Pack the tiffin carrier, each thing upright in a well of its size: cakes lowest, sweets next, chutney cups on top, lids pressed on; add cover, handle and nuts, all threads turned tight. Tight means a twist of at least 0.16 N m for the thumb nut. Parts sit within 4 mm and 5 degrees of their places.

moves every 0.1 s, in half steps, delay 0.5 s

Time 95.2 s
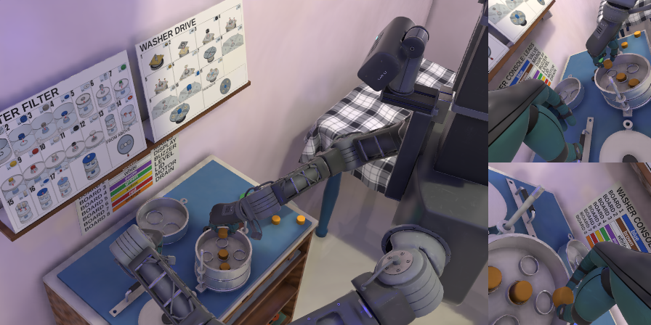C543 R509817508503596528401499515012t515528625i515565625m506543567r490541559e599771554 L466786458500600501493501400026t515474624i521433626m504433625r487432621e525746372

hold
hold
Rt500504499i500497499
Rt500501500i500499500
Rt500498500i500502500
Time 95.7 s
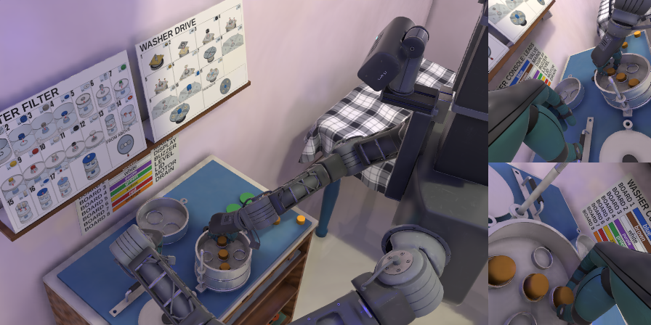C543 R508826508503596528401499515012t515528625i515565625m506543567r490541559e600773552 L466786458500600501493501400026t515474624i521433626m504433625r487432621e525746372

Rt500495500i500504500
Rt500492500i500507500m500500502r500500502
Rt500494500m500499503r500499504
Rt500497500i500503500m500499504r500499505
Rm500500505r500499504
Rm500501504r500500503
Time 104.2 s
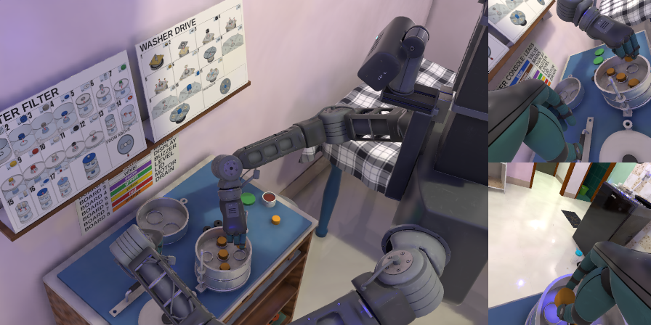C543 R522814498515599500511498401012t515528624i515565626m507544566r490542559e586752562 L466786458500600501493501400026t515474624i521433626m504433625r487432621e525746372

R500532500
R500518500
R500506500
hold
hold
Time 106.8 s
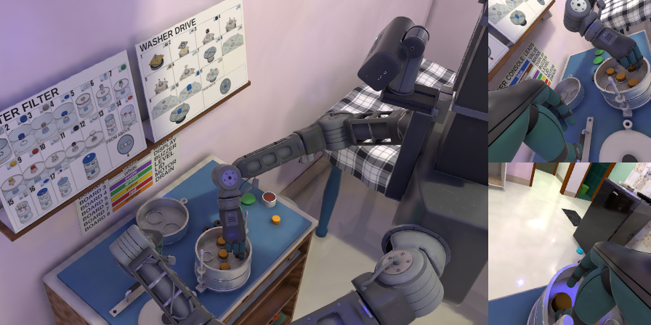C543 R522821498514599500510498401022t515521625i515573626m507543574r490540566e587755560 L466786458500600501493501400026t515474624i521433626m504433625r487432621e525746372

R541502600500524504500e594470557
R539502601500524504500e590464548
R538502603501524506500e590462542
R539506601501524506500e589462534
R537522597501522506500
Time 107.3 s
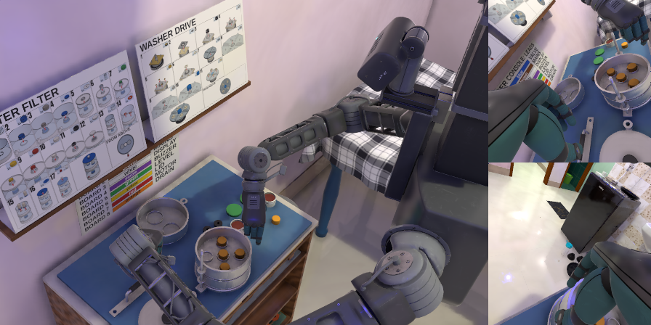C543 R535811505509600499493500400022t515521625i515573626m507543574r490540566e604751577 L466786458500600501493501400026t515474624i521433626m504433625r487432621e525746372

R533542588500520504500
R524568566502514504500
R516586541501510502500
R508582518
R503566507
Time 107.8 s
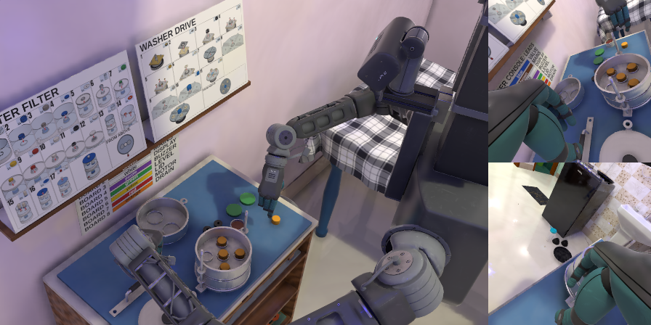C543 R546811531503600498471499404022t515521625i515573626m507543574r490540566e628742589 L466786458500600501493501400026t515474624i521433626m504433625r487432621e525746372

R500536500
R500514500
hold
hold
R499518498
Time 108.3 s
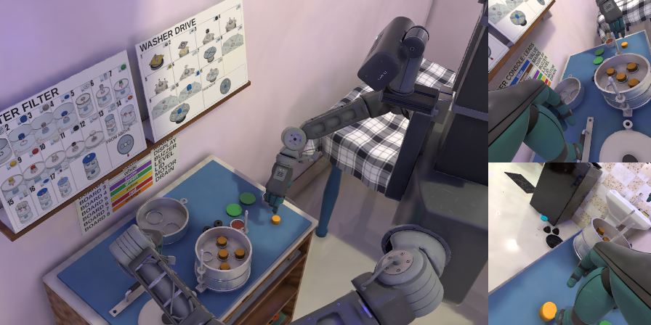C543 R552828546500600498460498408022t515521625i515573626m507543574r490540566e637743590 L466786458500600501493501400026t515474624i521433626m504433625r487432621e525746372

R499536498
R499544498
R498538501
R498522501e492504497
R500508500
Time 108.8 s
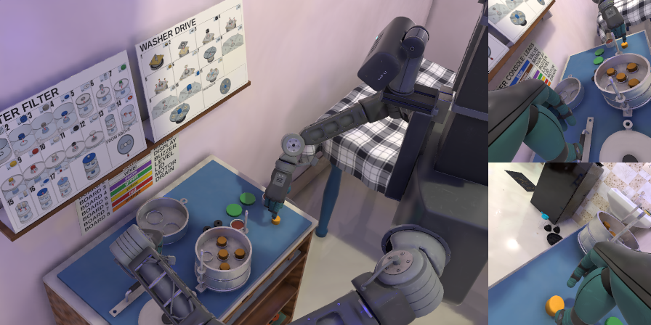C543 R552833546500600498460498408022t515521625i515573626m507543574r490540566e636745589 L466786458499600501493501400026t515474624i521433626m504433625r487432621e525746372

hold
hold
Rt500506500i500493500
hold
Rt500506500i500492500
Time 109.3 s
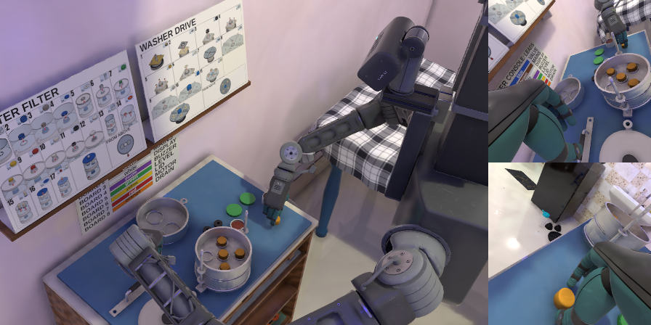C543 R552841546500600498460498408022t515521625i515573626m507543574r490540566e634749586 L466786458499600501493501400026t515474624i521433626m504433625r487432621e525746372

Rt500505500i500492500
Rt500502500i500494500
Rt501505499i501494498r500500499
R496498502t501507498i501493497m500500497r500500497
R478484501500498500500t501511498i501492498
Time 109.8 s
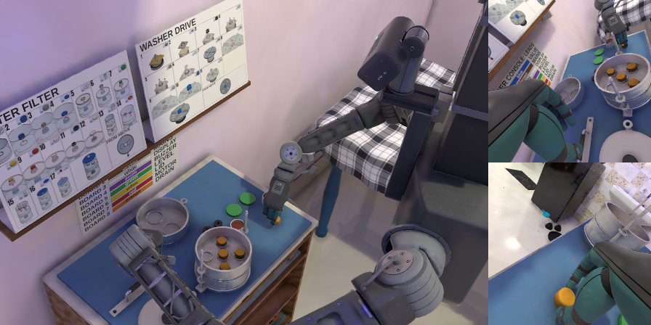C543 R552841546500600498460499408015t515525625i515567626m507543574r490540566e634749587 L466786458500600501493501400026t515474624i521433626m504433625r487432621e525746372

R453466503500496500500t500510498i501491498m500500497r500500497
R424456505500492500500m500500497r500500497
R405456506500488500500
R394458506500488500500m500500497r500501498
R391460505500488500500
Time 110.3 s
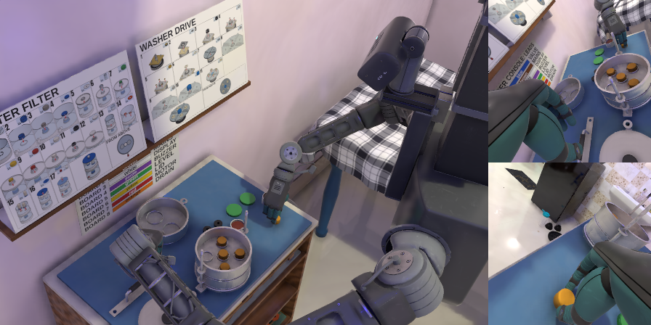C543 R551841546500600498460499408012t515526625i515564626m507543572r490540564e634749587 L466786458500600501493501400026t515474624i521433626m504433625r487432621e525746372

R392462503500488500500e397498462
R395460493503486501500m500501498r500501499e396490455
R406456469503486501500e403486452
R422456440500486500500e418486450
R447460416500486500500e439488459
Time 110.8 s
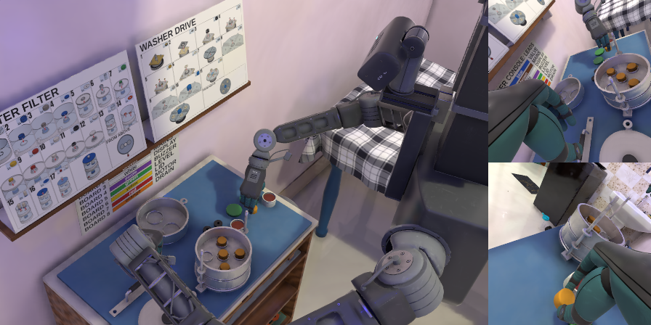C543 R529831548501600498468498405012t514527625i515564626m507543568r490541560e619751583 L466786458499600501493501400026t515474624i521433626m504433625r487432621e525746372

R467462403500486500500
R481466395501488502500
R486468391500488500500
R487468393500488500500
R487470394500488500500e463490464
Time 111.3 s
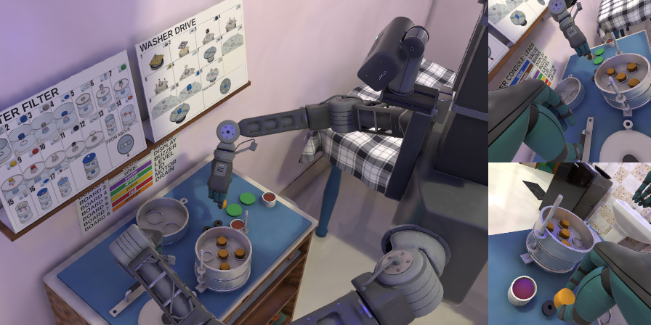C543 R505820540501600498480498402012t514527625i515564626m507544566r490542559e594749571 L466786458499600501493501400026t515474624i521433626m504433625r487432621e525746372

R488480401500490500500
R490492411500490500500
R493516433500492500500
R496532460
R500528485
